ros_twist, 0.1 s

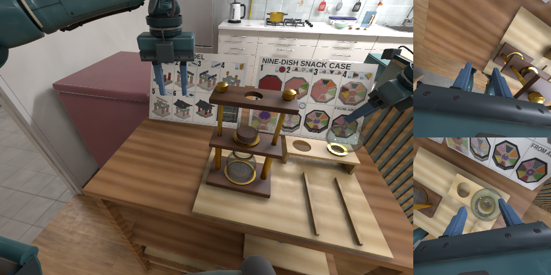R 633 -292 209, 29 29 -91, 65 -76 -3, 65. L 503 196 292, 0 0 -100, 23 -97 0, 42. Base. Camera 112 19 491, 75 18 -64, 23 -97 0

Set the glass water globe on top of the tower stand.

right_twist: {linear: {x: 0.004, y: -0.004, z: -0.011}, angular: {x: 0.01, y: -0.05, z: 0.08}}
right_gripper: {position: 0.065}
left_twist: {linear: {x: 0.000, y: 0.000, z: 0.000}, angular: {x: 0.00, y: 0.00, z: 0.00}}
left_gripper: {position: 0.042}
cmd_vel: {linear: {x: 0.000, y: 0.000}, angular: {z: 0.00}}
